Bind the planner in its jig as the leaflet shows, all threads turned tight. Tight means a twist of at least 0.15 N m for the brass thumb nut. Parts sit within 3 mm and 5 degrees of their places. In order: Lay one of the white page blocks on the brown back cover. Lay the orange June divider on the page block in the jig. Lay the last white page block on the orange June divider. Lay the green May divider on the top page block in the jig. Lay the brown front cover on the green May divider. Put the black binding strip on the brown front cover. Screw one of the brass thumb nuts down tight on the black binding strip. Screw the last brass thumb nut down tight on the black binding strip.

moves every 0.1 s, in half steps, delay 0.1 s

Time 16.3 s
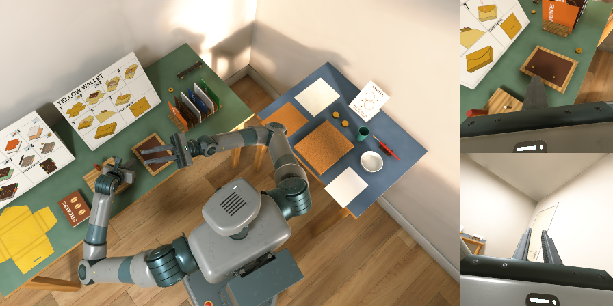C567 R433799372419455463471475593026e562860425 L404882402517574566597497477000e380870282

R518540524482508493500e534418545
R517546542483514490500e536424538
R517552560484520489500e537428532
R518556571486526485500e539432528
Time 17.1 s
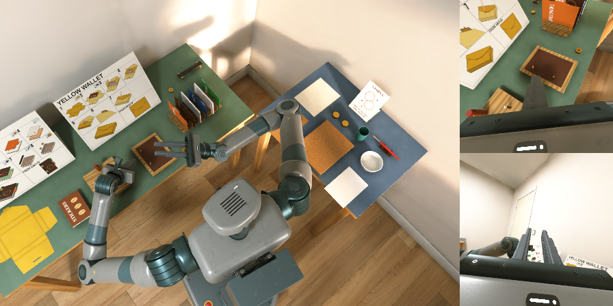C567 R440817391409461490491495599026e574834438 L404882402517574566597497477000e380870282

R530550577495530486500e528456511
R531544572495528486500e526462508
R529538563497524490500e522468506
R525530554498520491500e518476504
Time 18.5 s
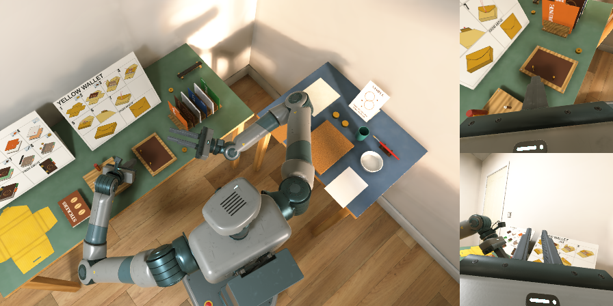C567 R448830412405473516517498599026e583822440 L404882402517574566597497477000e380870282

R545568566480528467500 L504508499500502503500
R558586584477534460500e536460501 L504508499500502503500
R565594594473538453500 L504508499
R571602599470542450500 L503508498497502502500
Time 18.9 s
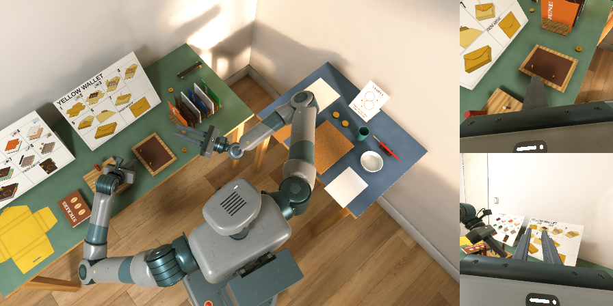C567 R455841422406492532532505595026e589819440 L405884402517574565597498476000e381870282

R574604599470542450500 L502508499
R577604597472544449500 L502508499497502502500
R576602595472542449500e489444508 L503508500
R572594586473540453500e476442511 L504508499498502501500
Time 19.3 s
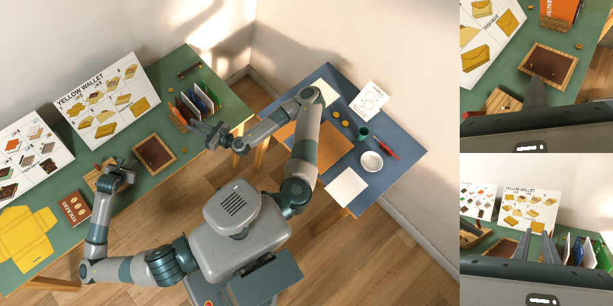C567 R467858439418525552556508583026e593811440 L405886402517575563597499475000e381870283

R566584575476536458500e474454509 L504508499498502501500
R553566558480528467500e478466507 L503508498
R540546540485520474500e479474506 L502508499500502503500
R524524522491512484500
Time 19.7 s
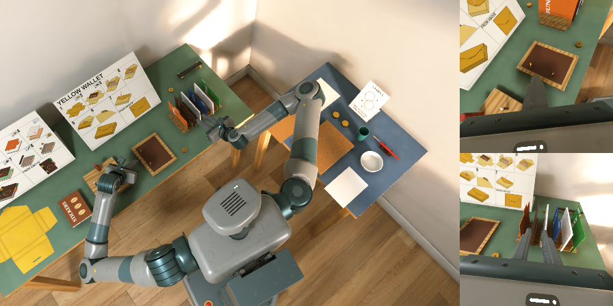C567 R478872452438549561572503570026e590803441 L405887402517576563597499474000e381870283

hold
hold
hold
hold
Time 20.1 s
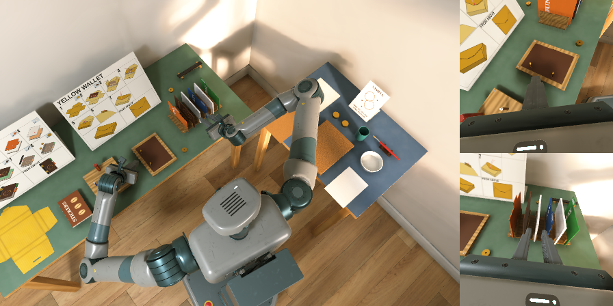C567 R482877456447557563577500564026e588801442 L405888402517576562596500473000e381871283

R488510511
R478524527 L502498499
R466536541
R463540548500502500500
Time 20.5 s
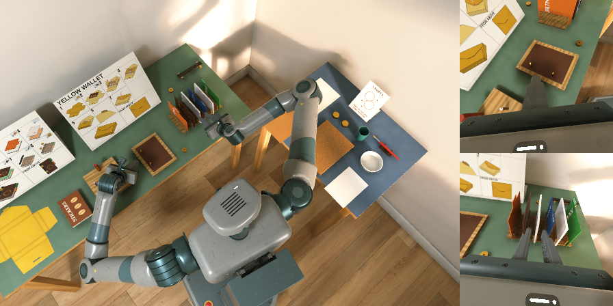C567 R480879458447557563577500564026e587802442 L405888402517576562596501473000e381871283

R464538545
R470534537
R481520524
hold
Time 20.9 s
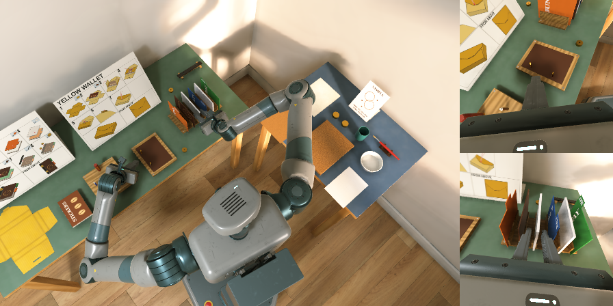C567 R473886467448558563577500564026e581806443 L405888402517576562596500473000e381871283

hold
R500498497500500500474
hold
hold
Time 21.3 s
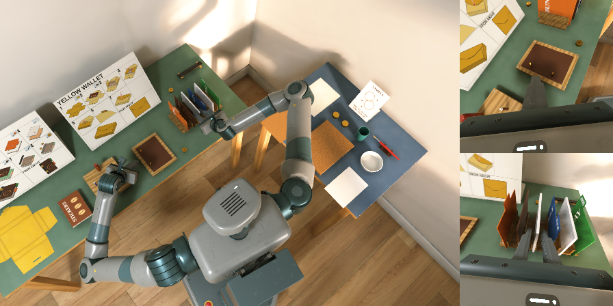C567 R473887467448558563577500564008e580806443 L405888402517576562596500473000e381871283

hold
R502494499
R502472499
R502442499
R502408499501500502500e510434500 Le502500503
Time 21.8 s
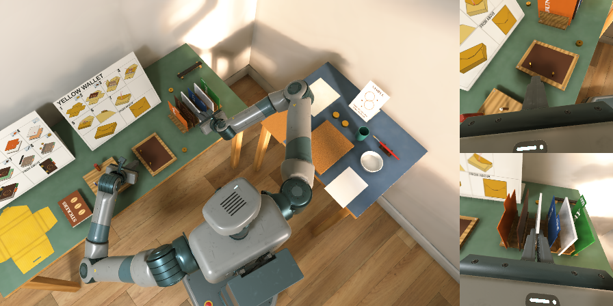C567 R473887467448558563577500564005e580806443 L405888402517576562596500473000e381871283

R500384497
R499370496
R497370492498500504500
R486392481490500513500
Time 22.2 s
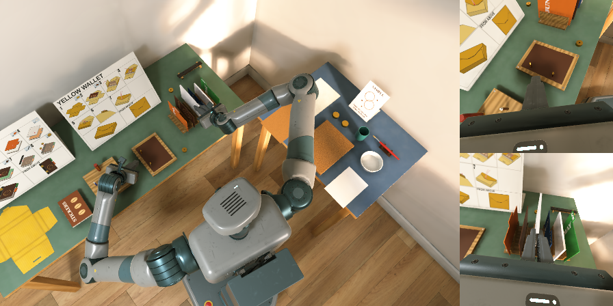C567 R473869467448557563577500564005e582793443 L405888402517576562596500473000e381871283

R475422466482500523500
R466462455476500531500
R461490452472500533500
R460506450471500534500
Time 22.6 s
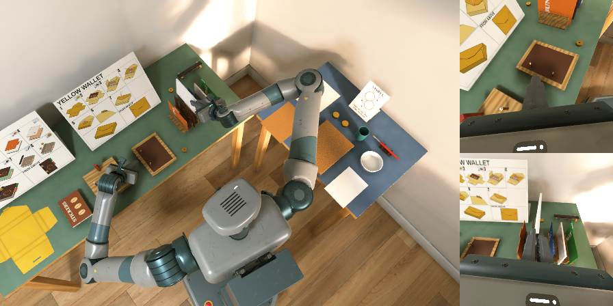C567 R470855464443557559577511563005e586786441 L405888402517576562596500473000e381871283

R459510448472500536500
R461512447470500537500
R461512447472500536500
R462512449472500536500
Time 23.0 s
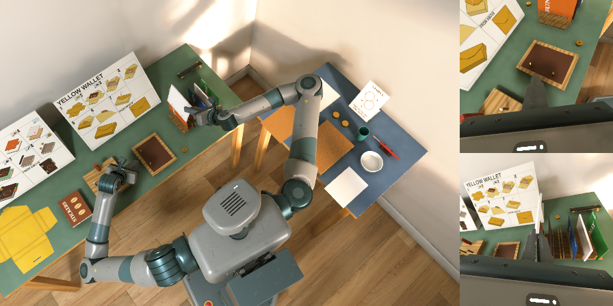C567 R462856454431553549571540558005e587796442 L405888402517576562596500473000e381871283

R461512447472498536500
R459516446472498536500
R459520446472500536500
R460526443472500536500
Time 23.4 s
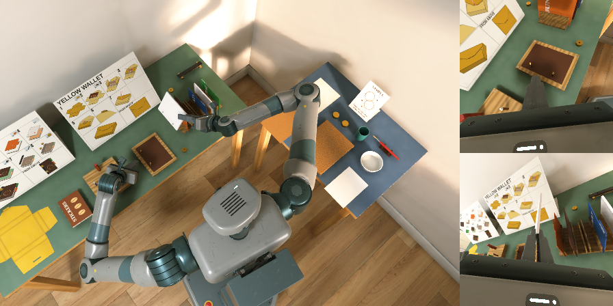C567 R455858446420545540560563549005e588810441 L405888402517576562596500473000e381871283

R461534442472500536500e493612478
R460544440470500537500
R459552436470500537500
R458560434472500536500
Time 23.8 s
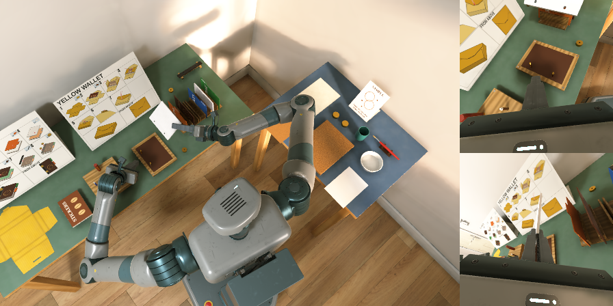C567 R447864436412534533545581537005e587828438 L405888402517576562596500473000e381871283

R460566433472500536500
R459570431472500536500
R460574430472500536500
R459574431472500536500
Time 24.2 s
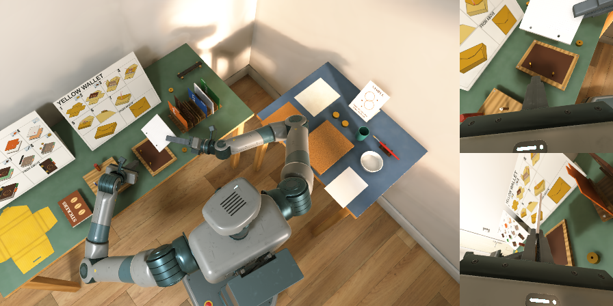C567 R441874427407522529529593524005e585854427 L405888402517576562596500473000e381871283

R462574436472500533500
R473566450479500526500
R485556466486500515500
R495536484
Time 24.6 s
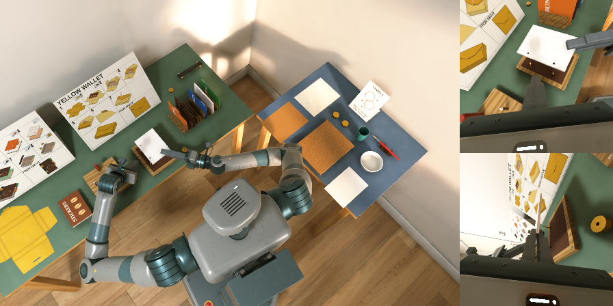C567 R433888414404505526507600506005e582880405 L405888402517576562596500473000e381871283

hold
hold
hold
hold
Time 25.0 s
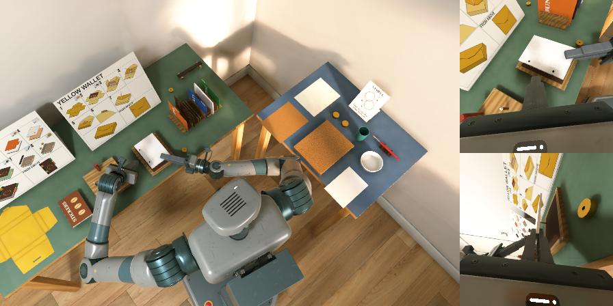C567 R432893412404504526504600503005e582886398 L405888402517576562596500473000e381871283

R502498499501500502500
R503500500
R504504499
R504508499503502500500
R503512498
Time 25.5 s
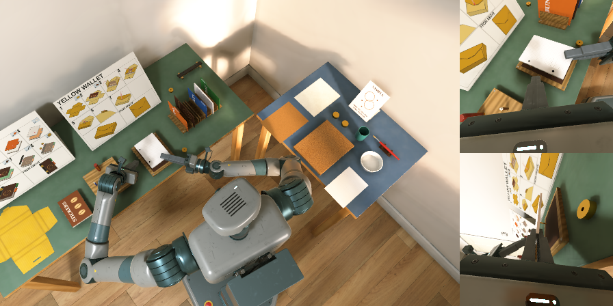C567 R432893413404503526504600504005e582886397 L405888402517576562596500473000e381871283

R500514497503500498500
R499512498506500495500
R499512498507500492500
R502514499508500491500
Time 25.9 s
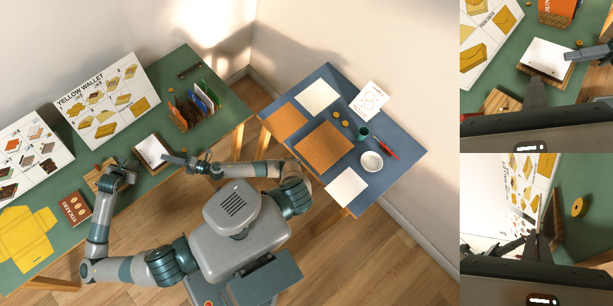C567 R432896412404504527505600505005e582887396 L405888402517576562596500473000e381871283

R502512499507500492500
R502508499
hold
hold
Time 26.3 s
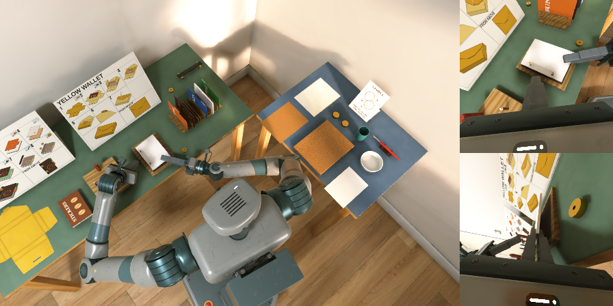C567 R432898412404507527510599510005e581885399 L405888402517576562596500473000e381871283

hold
R503498500500500500510
R503498500500500500508
hold
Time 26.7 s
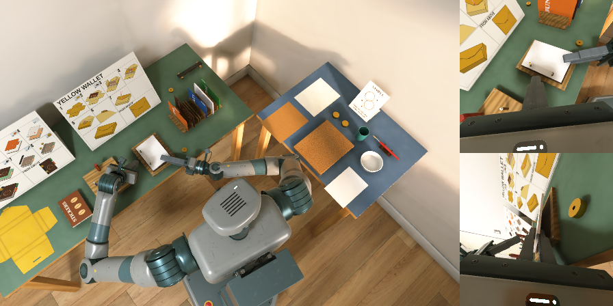C567 R432898412404507527510599510014e581885399 L405888402517576562596500473000e381871283

R503502500
R504502499
R522500493e518494501
R546494488500500500513
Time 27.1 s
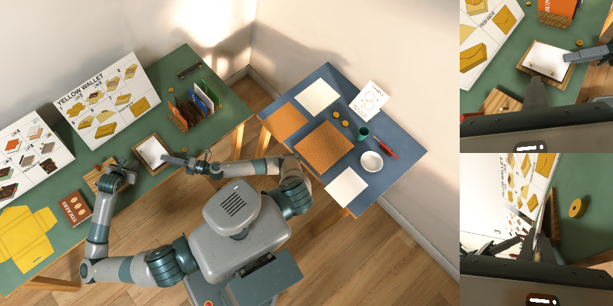C567 R432898412404508527510599509013e581885399 L405888402517576562596500473000e381871283

R568488487505500496500
R576478491508500491500
R568472504516500481500
R554460519522500473500
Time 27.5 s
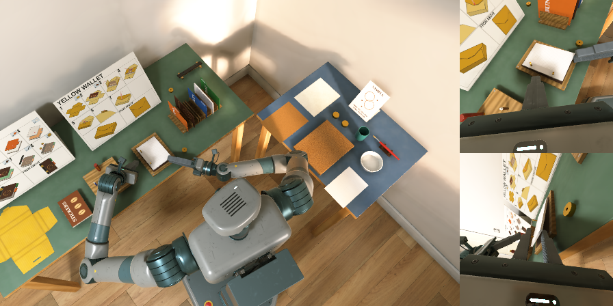C567 R442896411404510527514598512026e589882401 L405888402517576562596500473000e381871283

R540456530526498465500
R536460535530498463500
R533464538531500462500
R532470539531500462500
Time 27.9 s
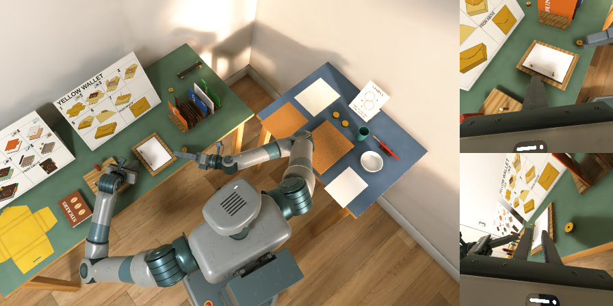C567 R449890415407522529529592525026e593865417 L405888402517576562596500473000e381871283

R527476540530500463500
R526480541530500463500
R522486543530500463500
R521486544531500462500
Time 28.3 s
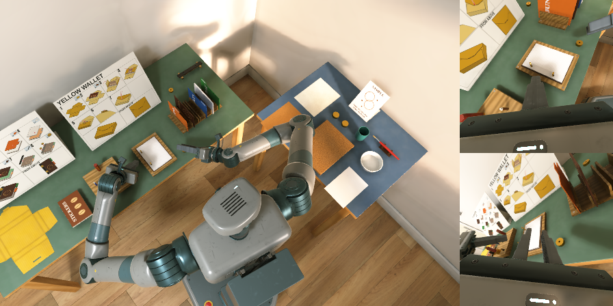C567 R454886422413536535549578540026e590849428 L405888402517576562596500473000e381871283

R521488544531500462500e462420543
R520486543531500462500
R521486542530500463500
R522486543530500463500
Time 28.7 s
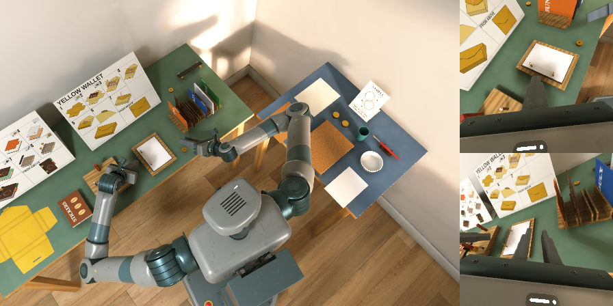C567 R458883431424549543565553554026e585836436 L405888402517576562596500473000e381871283

R524486545530500463500
R522484546531500464500
R522484546532500463500
R522484546532500463500
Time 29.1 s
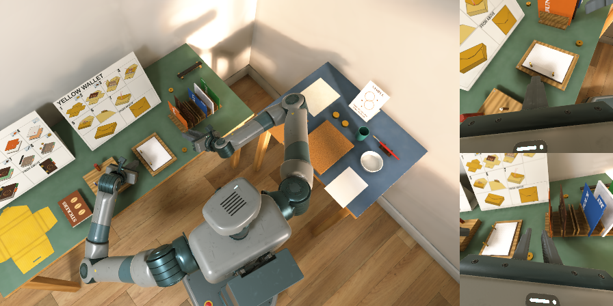C567 R461881438435555553574528562026e579825440 L405888402517576562596500473000e381871283

R520484540528502467500
R517486532522502473500
R513490520514502482500
R507496510507500490500
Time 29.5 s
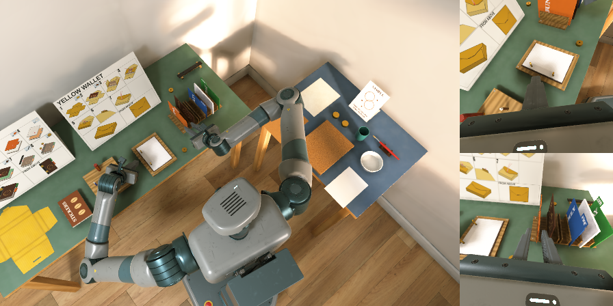C567 R464879445446557562577504564026e573818442 L405888402517576562596500473000e381871283

hold
hold
hold
R493506508
R484516519
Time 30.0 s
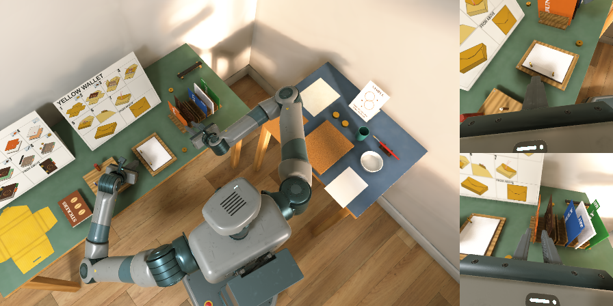C567 R465879446448558563577500564026e571816443 L405888402517576562596500473000e381871283

R474528532
R470534537
R471532534501500502500
R476526528e479510498
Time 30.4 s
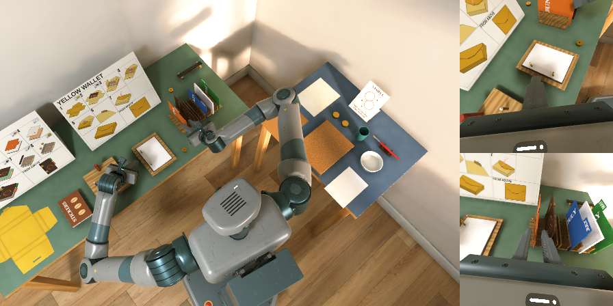C567 R460884452448558563577500564026e569818442 L405888402517576562596500473000e381871283

R485514516
R493506508
hold
R502500499500500500474
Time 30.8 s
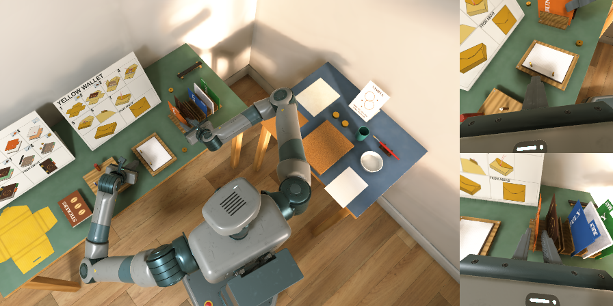C567 R457887455448557563577500564026e567819442 L405888402517576562596500473000e381871283

hold
hold
hold
R502492499
R502470499
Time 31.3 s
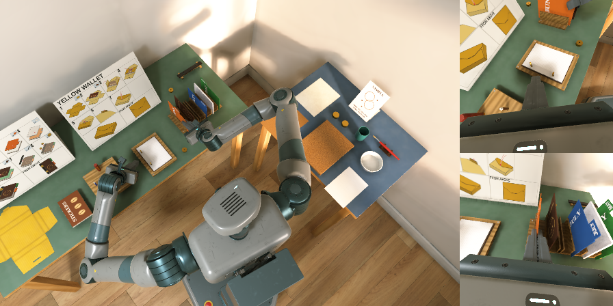C567 R457887455448557563577500564001e567819442 L405888402517576562596500473000e381871283

R500440497
R498414491496500505500
R494406485490500513500
R485434474481500522500
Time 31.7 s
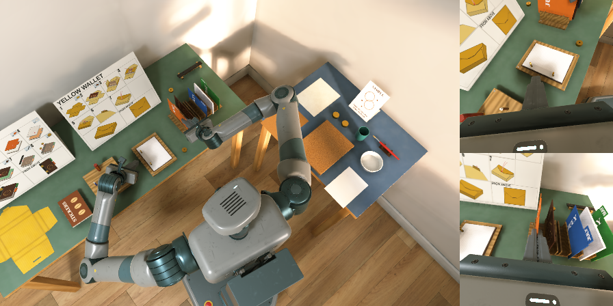C567 R457881455448557563577500564001e567814443 L405888402517576562596500473000e381871283

R480468467474500529500
R476496461471500534500
R474506459470500537500
R474506459470500537500
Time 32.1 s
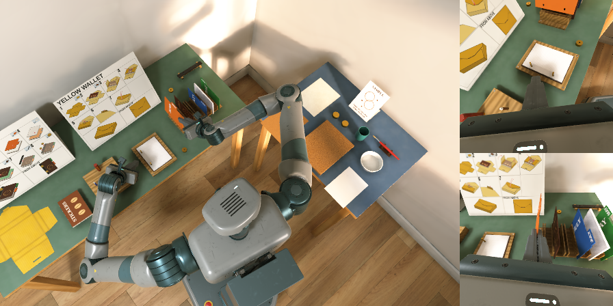C567 R455871450441557557576517563001e572814443 L405888402517576562596500473000e381871283

R476506458470500537500
R476506458470500537500
R476506458470500537500
R474506459470498537500
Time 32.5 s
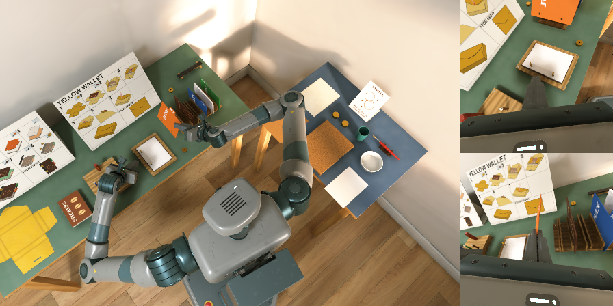C567 R449873443428551546569547556001e577824440 L405888402517576562596500473000e381871283

R474508459470498537500
R476512458470500537500
R475516454470500537500
R476520451470500537500
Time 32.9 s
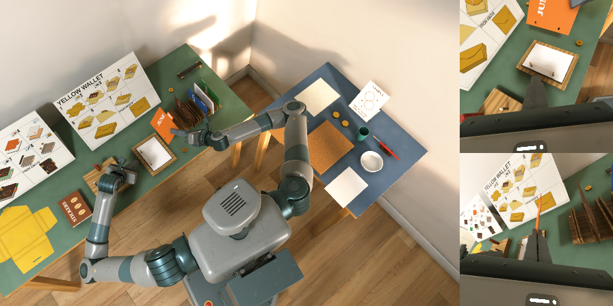C567 R445875436417542537556569546001e581837436 L405888402517576562596500473000e381871283

R475524449470500537500
R475528449470500537500
R472532446470500537500
R474536445470500537500
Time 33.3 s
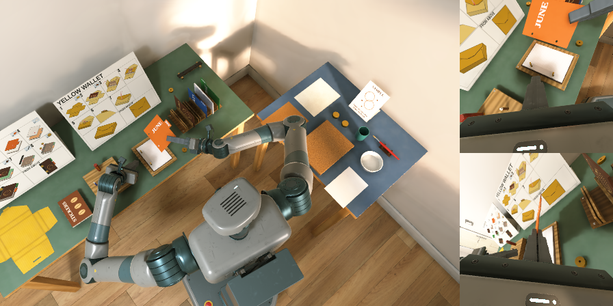C567 R441878429410531532541585533001e583854427 L405888402517576562596500473000e381871283

R474538445470500537500
R475538444470500537500
R476540448472500536500
R483542458477500530500
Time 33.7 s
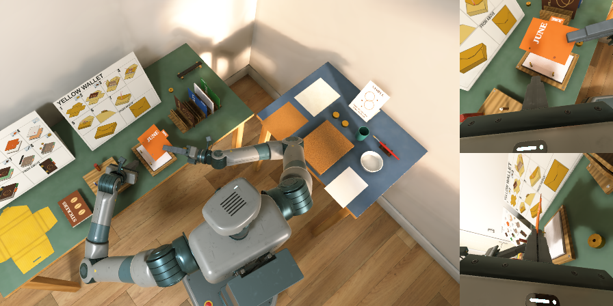C567 R435885418405514527518597515001e583875411 L405888402517576562596500473000e381871283

R488542471484500522500
R496530485
R500516493
hold
